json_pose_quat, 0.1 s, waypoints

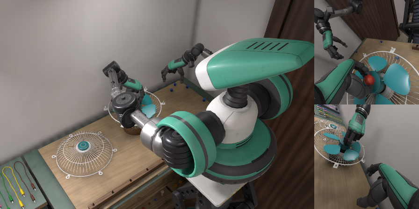R 527 -243 233, 0 1 -100, 77 64 1, 76, tips 15 1 124, 24 92 125, 6 92 125, -10 40 66, -21 39 60. L 545 -4 201, 0 1 -100, 42 91 0, 25, tips 14 -24 124, 24 -65 126, 6 -64 125, -10 -43 56, -22 -41 51. Base. Camera -349 637 1159, 56 -49 -67, -64 -77 4
{"right": {"position": [0.527, -0.243, 0.233], "rotation": [0.003, -0.426, -0.905, -0.005], "gripper": 0.076, "thumb": [0.015, 0.001, 0.124], "index": [0.024, 0.092, 0.125], "middle": [0.006, 0.092, 0.125], "ring": [-0.010, 0.040, 0.066], "little": [-0.021, 0.039, 0.060]}, "left": {"position": [0.545, -0.004, 0.201], "rotation": [0.002, -0.215, -0.977, -0.003], "gripper": 0.025, "thumb": [0.014, -0.024, 0.124], "index": [0.024, -0.065, 0.126], "middle": [0.006, -0.064, 0.125], "ring": [-0.010, -0.043, 0.056], "little": [-0.022, -0.041, 0.051]}, "base": [0.000, 0.000, 0.000]}

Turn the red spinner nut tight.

{"right": {"position": [0.526, -0.243, 0.233], "rotation": [0.002, -0.428, -0.904, -0.002], "gripper": 0.077, "index": [0.024, 0.093, 0.125], "ring": [-0.010, 0.041, 0.065], "little": [-0.021, 0.039, 0.059]}, "left": {"position": [0.545, -0.003, 0.201], "rotation": [-0.002, -0.171, -0.985, -0.004], "gripper": 0.027, "thumb": [0.014, -0.023, 0.124], "index": [0.024, -0.066, 0.126], "middle": [0.006, -0.065, 0.125], "ring": [-0.010, -0.043, 0.055], "little": [-0.021, -0.041, 0.051]}}
